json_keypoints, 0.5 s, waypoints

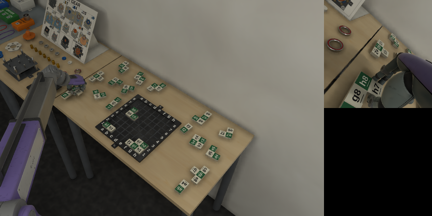R 751 429 830, 3 -1 -100, 98 -21 3, 25, tips 15 26 122, 24 65 123, 6 67 123, -8 30 71, -17 31 62. Base. Camera 17 -455 1907, 59 32 -74, 50 -87 2
{"arm": {"points": [747.8, 429.8, 949.6, 729.1, 433.7, 829.0, 773.0, 424.4, 830.2], "thumb": [14.6, 26.1, 122.2], "index": [23.7, 65.4, 123.3], "middle": [6.4, 66.6, 122.7], "ring": [-8.2, 29.7, 71.3], "little": [-16.5, 30.7, 62.0]}, "base": [0.0, 0.0, 0.000]}

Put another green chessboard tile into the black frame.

{"arm": {"points": [754.1, 363.0, 970.2, 743.3, 367.7, 849.8, 771.2, 354.9, 850.8], "thumb": [15.9, 40.2, 118.2], "index": [22.7, 58.2, 122.1], "middle": [5.6, 61.2, 120.9], "ring": [-8.2, 28.1, 65.2], "little": [-16.5, 30.4, 57.7]}, "base": [-0.2, -0.2, 0.000]}
